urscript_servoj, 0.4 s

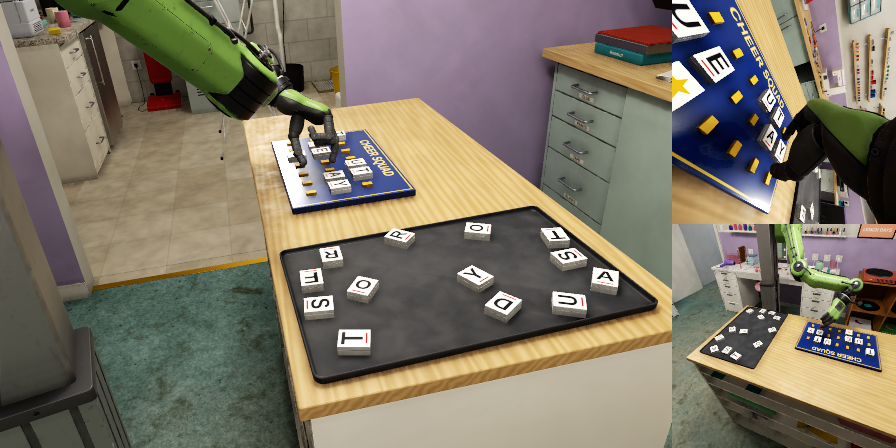R joints 14 42 68 -114 70, 306 -566 948, -54 15 -83, -25 -97 -1, 26, tips 15 18 124, 15 75 125, 7 43 74, -10 40 66. Torso joints 850. Base. Camera -636 -217 1344, 81 -33 -48, -41 -91 -7
servoj([0.2401, 0.7416, 1.1805, -1.9941, 1.2171])
rq_move(185)
set_thumb([0.015, 0.018, 0.124])
set_index([0.015, 0.075, 0.125])
set_middle([0.007, 0.043, 0.074])
set_ring([-0.010, 0.040, 0.066])
set_torso([0.850])
set_base([0.000, 0.000, 0.0000])

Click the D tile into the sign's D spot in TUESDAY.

servoj([0.2392, 0.7436, 1.1769, -1.9900, 1.2163])
rq_move(186)
set_middle([0.007, 0.044, 0.073])
set_base([0.000, 0.000, -0.0426])
